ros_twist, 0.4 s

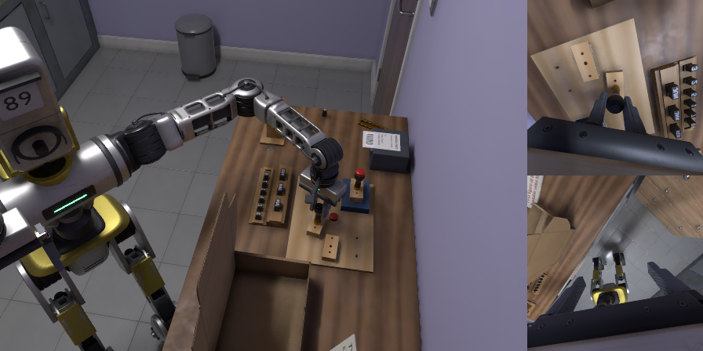R 374 -151 449, 0 0 -100, 0 -100 0, 110. L 381 517 90, 0 0 -100, -99 -17 0, 28. Base. Camera 876 -105 1057, -52 45 -73, 66 75 0

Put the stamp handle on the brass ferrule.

right_twist: {linear: {x: 0.000, y: 0.000, z: 0.000}, angular: {x: 0.00, y: 0.00, z: 0.00}}
right_gripper: {position: 0.110}
left_twist: {linear: {x: 0.000, y: 0.000, z: -0.016}, angular: {x: 0.00, y: 0.00, z: 0.00}}
left_gripper: {position: 0.018}
cmd_vel: {linear: {x: 0.000, y: 0.000}, angular: {z: 0.000}}
